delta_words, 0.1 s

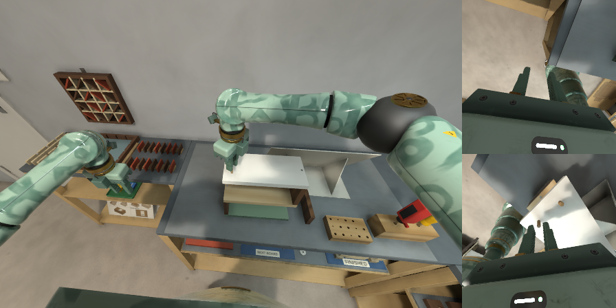R 3 407 349, 0 100 1, 58 -1 82, 17. L -373 496 311, 0 100 1, 100 0 -8, 36. Base. Head 5 46. Camera 732, 0 72 70, 100 0 0

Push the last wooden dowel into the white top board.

R right 0 tipaway 0 close 17 L right 0 B500500500
